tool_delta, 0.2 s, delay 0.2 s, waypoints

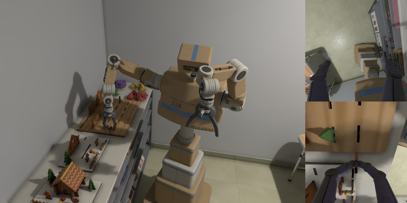R -270 1019 1315, 0 100 -6, 98 -2 -19, 1, tips 0 -9 146, 0 9 146. L 260 694 905, 0 100 0, -88 0 47, 126, tips 0 75 146, 0 -74 147. Base. Camera 1094, 2 51 86, 100 -3 0

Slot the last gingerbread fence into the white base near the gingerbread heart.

R426502516500497499499t500510495i500485493 L500499501500500500500 B500500500
